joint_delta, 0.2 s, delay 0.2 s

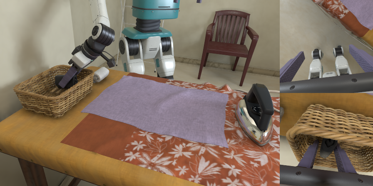R joints 75 41 -120 35 -96 82 -48, 433 -624 54, -41 -49 -77, 77 -64 1, 44. L joints 109 10 -85 96 109 -96 88, 372 -24 351, 0 0 -100, 0 -100 0, 128. Torso joints 349. Camera 1202 -699 409, -77 41 -48, 45 89 4

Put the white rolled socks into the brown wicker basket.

R500501500501500499501530
